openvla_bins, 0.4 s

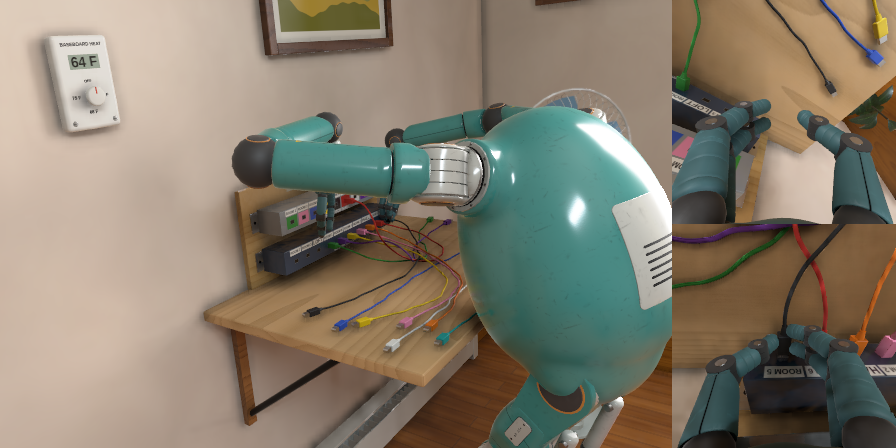R 168 -25 1783, -5 95 30, -52 23 -83, 8, tips 0 -14 145, 12 10 146, -12 13 147. L -30 8 1364, -3 95 31, -12 31 -95, 29, tips 0 24 145, 12 -22 146, -12 -22 147. Base. Camera 553, -9 -96 -27

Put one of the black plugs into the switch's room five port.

121 128 132 128 128 128 0 128 128 128 128 128 128 128 128 128 128 128 128 128 128 128 60 128 128 128 128 128 128 128 128 128 128 128 128
